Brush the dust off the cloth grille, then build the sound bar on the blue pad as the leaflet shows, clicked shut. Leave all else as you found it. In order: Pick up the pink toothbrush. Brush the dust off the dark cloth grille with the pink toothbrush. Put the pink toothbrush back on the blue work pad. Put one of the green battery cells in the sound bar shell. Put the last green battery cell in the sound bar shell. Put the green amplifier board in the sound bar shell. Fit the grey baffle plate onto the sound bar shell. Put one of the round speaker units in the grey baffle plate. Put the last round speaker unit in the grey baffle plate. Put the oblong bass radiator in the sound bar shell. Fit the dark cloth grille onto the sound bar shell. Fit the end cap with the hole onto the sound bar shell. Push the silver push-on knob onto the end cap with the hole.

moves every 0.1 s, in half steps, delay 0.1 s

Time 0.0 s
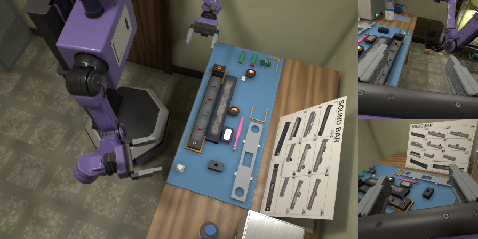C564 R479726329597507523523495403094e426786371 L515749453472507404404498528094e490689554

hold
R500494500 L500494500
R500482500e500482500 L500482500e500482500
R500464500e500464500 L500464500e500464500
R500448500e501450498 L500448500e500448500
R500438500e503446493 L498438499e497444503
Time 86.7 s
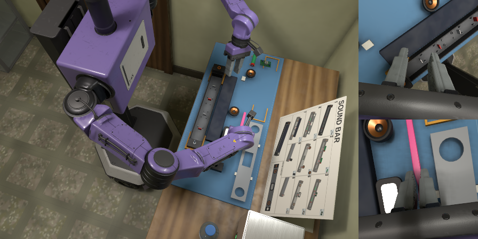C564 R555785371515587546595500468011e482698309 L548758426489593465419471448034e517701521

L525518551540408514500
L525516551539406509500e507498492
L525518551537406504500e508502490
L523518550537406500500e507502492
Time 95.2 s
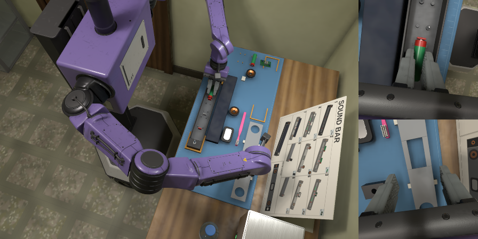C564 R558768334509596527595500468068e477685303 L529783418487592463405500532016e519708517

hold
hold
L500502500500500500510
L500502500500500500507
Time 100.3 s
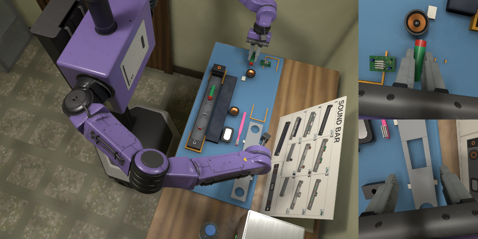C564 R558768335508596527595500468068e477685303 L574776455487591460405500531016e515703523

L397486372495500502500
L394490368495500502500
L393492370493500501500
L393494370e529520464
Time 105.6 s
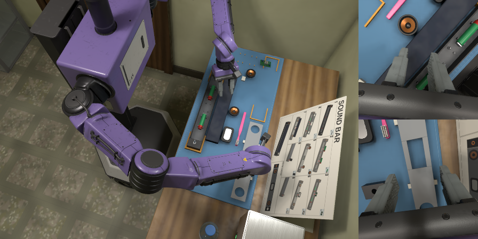C564 R558768334509596527595500468068e477685303 L544766410511593464404500471034e525704510

L618496623507420503500
L618500625507420503500
L616504625507418505500
L614506624505420504500
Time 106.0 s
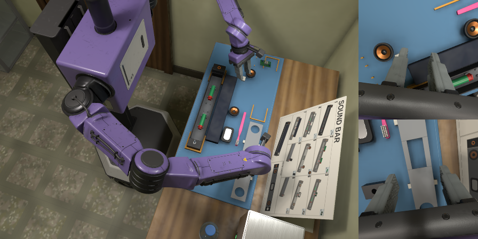C564 R558768334509596527595500468068e477685303 L564765431524594476428501431034e518701519

L610512622505422504500
L605514618505426504500e500504500
L586514597505438504500e504508495
L562510570503454503500
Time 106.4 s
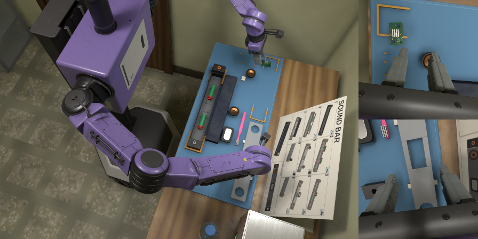C564 R558768334509596527595500468068e477685303 L583766451528595491466501406034e516700521

L535506540502472501500
hold
L505502504
L502500501500500500500
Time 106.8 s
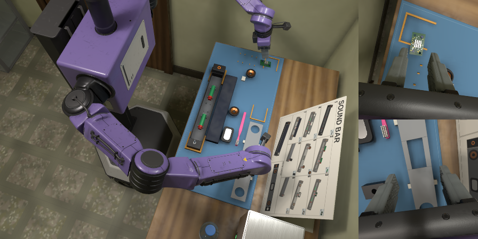C564 R558768334509596527595500468068e477685303 L589768458528596496482501402034e517701521

hold
L500500500
L500500500500500500492
L503510499
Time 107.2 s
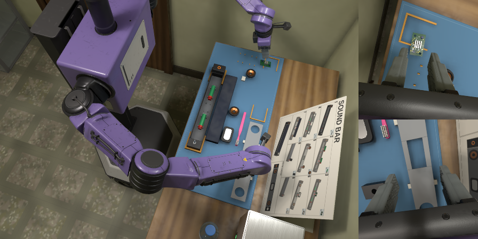C564 R558768334509596527595500468068e477685303 L589768458528596496482501402034e517701520

L507522499
L512544498
L519560497500502500500
L520566497
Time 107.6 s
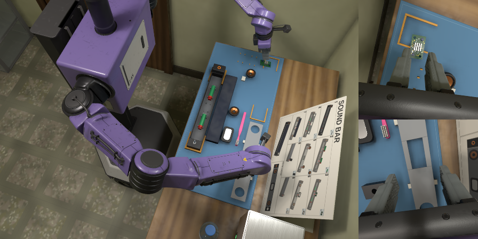C564 R558768334509596527595500468068e477685303 L591772458528596496482501402026e518702519

L519564497
L513546499
L507530499
hold
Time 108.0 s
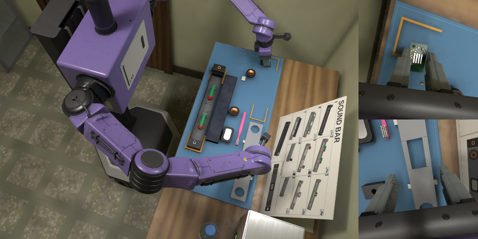C564 R558768334509596527595500468068e477685303 L594782457528596496481501402026e520706516

L500506500
hold
L500500500500500500474
hold
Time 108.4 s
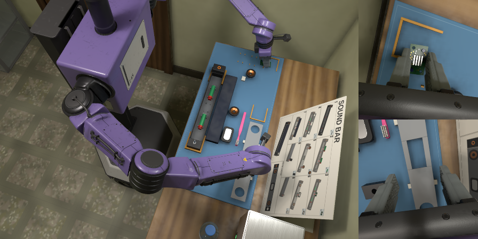C564 R558768334509596527595500468068e477685303 L594784457528596496481501402024e520706515

hold
L500500500
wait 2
L500488500
L497474497500502500500
L483458484501512498500
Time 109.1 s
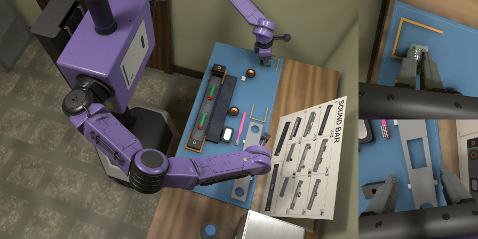C564 R558768334509596527595500468068e477685303 L594783457528596496481501402013e520706515

L463448470501526498500
L434452445499548497500
L410462425498566495500
L392476411496578494500
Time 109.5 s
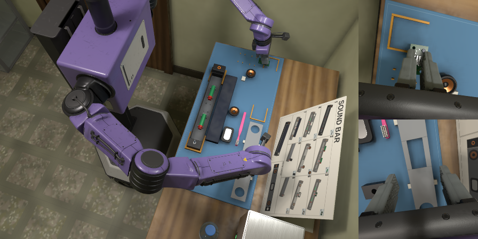C564 R558768334508596527595500468068e477685303 L589775453529596492468502405013e519703518

L383482405493584495500e482502518
L379488404493586497500
L378492401493586497500
L376498402493586497500
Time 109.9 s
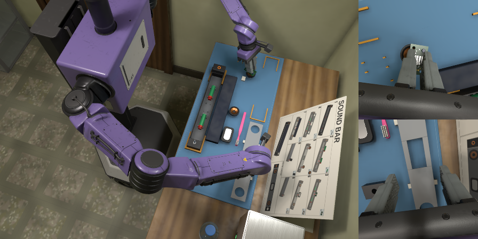C564 R558768334509596527595500468068e477685303 L569772437524594477428501431013e516702521

L374502401492586499500
L373506403491588501500
L373510403491586501500
L377514409491584501500
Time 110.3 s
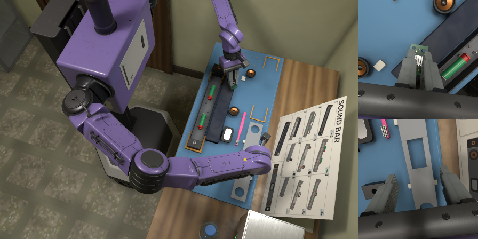C564 R558768334509596527595500468068e477685303 L548772421510593464403501475013e518703519

L383516416490578503500e535528445
L407514432492564503500e530524452
L433512453495546502500
L463506474
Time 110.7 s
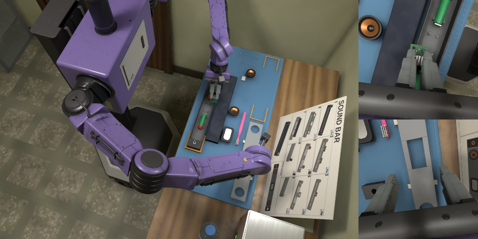C564 R558768334509596527595500468068e477685303 L528774406491591459402500521013e524707510

L483504489497510501500
hold
L500500500
hold
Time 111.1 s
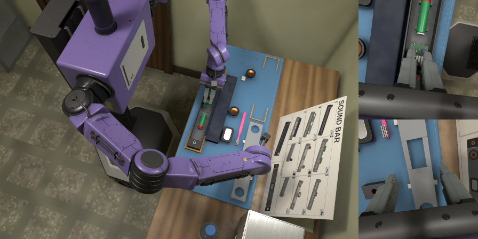C564 R558768334509596527595500468068e477685303 L524775403486590459405500531013e525708507

L500500500
L498508495
L496516490
L496526488
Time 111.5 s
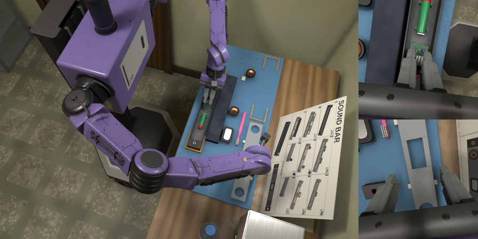C564 R558768334509596527595500468068e477685303 L523776402486590459405500531013e525708507

L496530488
L497530492500502500500
L499526497
L500518500
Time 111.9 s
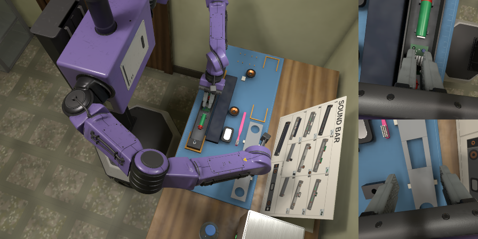C564 R558768334509596527595500468068e477685303 L523781401486590459405500532013e526710505

L500512500
L500508500
hold
hold
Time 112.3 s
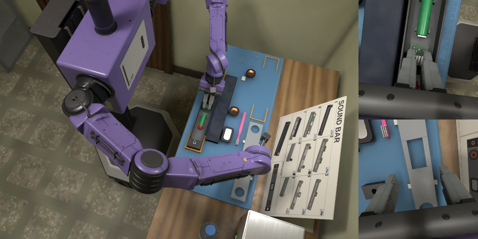C564 R558768334509596527595500468068e477685303 L523783401486590459405500532013e526711504

L500502500500500500510
L500502500500500500508
hold
hold
R499500502 L500496500
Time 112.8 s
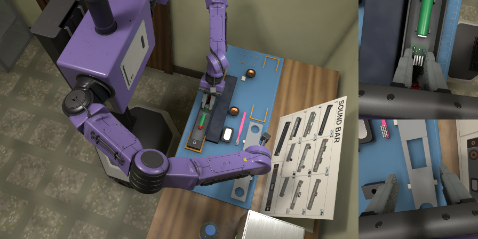C564 R558768334509596527595500468068e477685303 L523783401486590459405500532021e526711504

R501506507 L500486500
R505516515 L501470503500498500500
R510530530498500499500 L511448511500494500500
R514542540 L525430523500486500535
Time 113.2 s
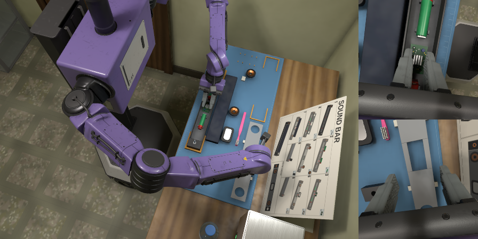C564 R558770336509596527595500468068e477685304 L523780401486590459405500532021e526710505

R513550542 L555430550500468500500
R512554539 L582440579500452500500
R508552527 L606458601500440500500
R505546519 L618470613500434500500
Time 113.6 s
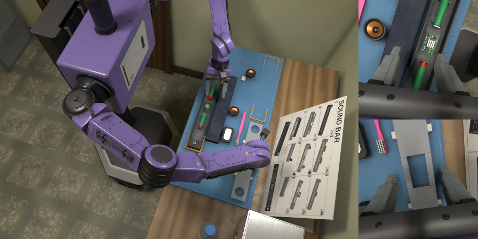C564 R561778343509596526595500468068e482690308 L533769410495590457401500512056e522704513

R504532510 L622480619500430500500
R502520505 L624488621500430500500
R501508503 L622496620500430500500
R499504502500500500460 L616502614501436498500
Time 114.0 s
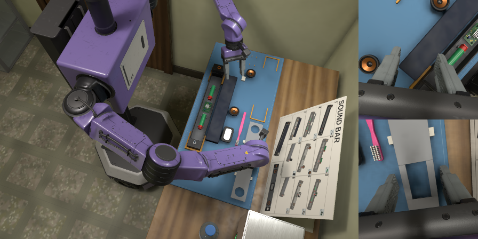C564 R561784345509596526595500468068e484694311 L554765430512590458404500471056e511700526

R500502500500500500460 L592504591501448498500
R500500500500500500460 L564504565501464498500
R500500500500500500490 L533504535502480501500e491506505
R498500499500500500490 L516502515502490501500
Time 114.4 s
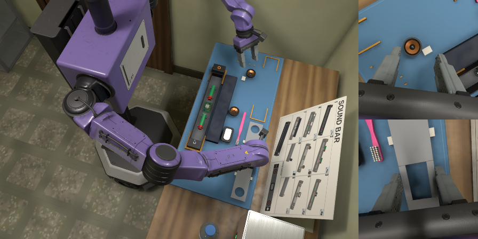C564 R561784345509596526595500468054e484694311 L569766445524590463417500445056e506699530

R498500499500500500490
hold
hold
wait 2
R500488500
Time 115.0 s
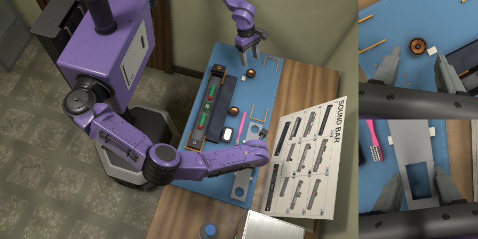C564 R561784345509596526595500468054e484694311 L571766446525590464418500442056e506700530

R498476504
R490456520
R478446545
R460446577
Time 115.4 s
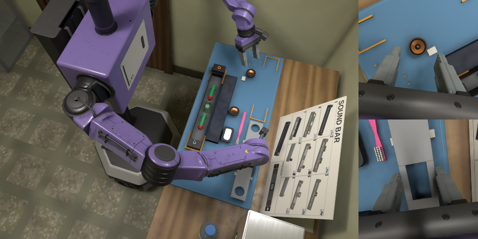C564 R561781346509596526595500468054e483692310 L571766446525590464418500442056e506700530

R445454605
R435466623
R430476631
R429484633e516462535
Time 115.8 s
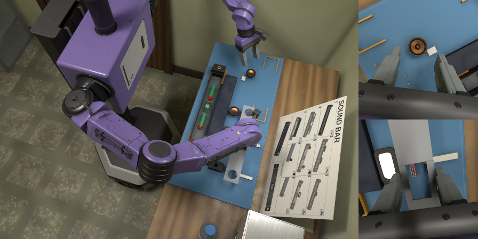C564 R553772361509596526595499468054e482684310 L571766446525590464418500442056e506700530

R428490635
R430496631
R433502622
R448504597
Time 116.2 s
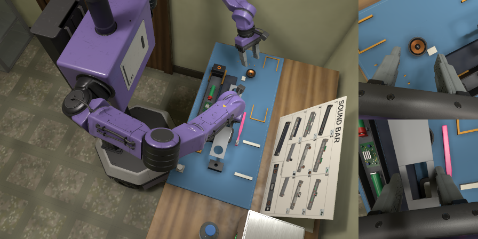C564 R541770385509596525595500468054e485678317 L571766446525590464418500442056e506700530

R463504569
R481502537
hold
R497500503
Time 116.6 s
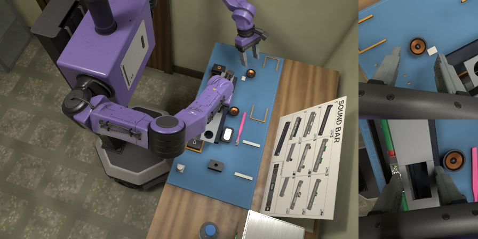C564 R534771399509596526595500468054e489676323 L571766446525590464418500442056e506700530

hold
hold
R488504504499500497500
R475510509499500493500
R457518515498498488500
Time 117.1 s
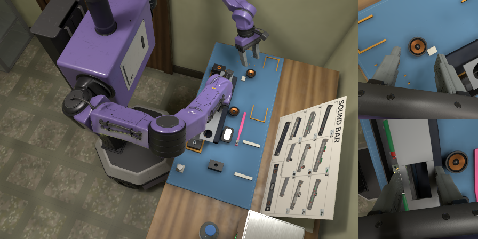C564 R533771399509596526595500468054e489676324 L571766446525590464418500442056e506700530

R451522521497498486500
R458524518
R472524515498500495500
R487520510499500497500
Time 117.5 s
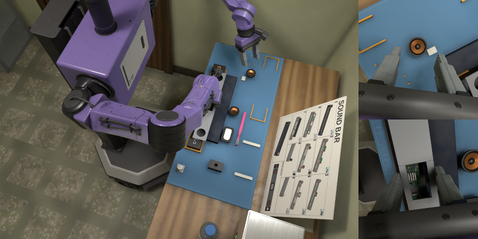C564 R526775402516596524595492469054e489674326 L571766446525590464418500442056e506700530

R495516507
R496510505e504500510
R495506502e503496510
R496508500501500507500
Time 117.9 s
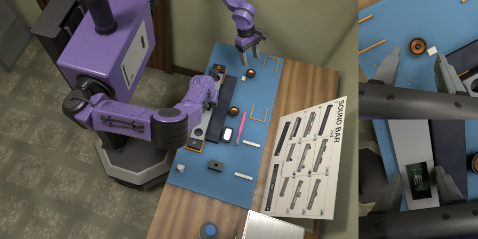C564 R524778404516596524595492469054e490674328 L571766446525590464418500442056e506700530

R498510499504500512500
R501508498505500515500 L500500500
R500508500504500510500
R500504500
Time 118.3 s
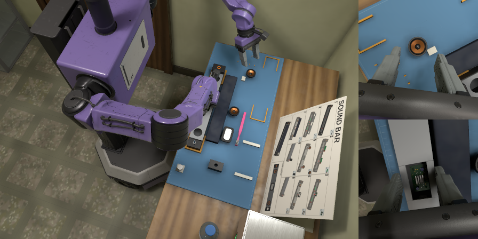C564 R524779404511596526595498469054e490676328 L571766446525590464418500442056e506699530

hold
hold
hold
R500500500500500500500
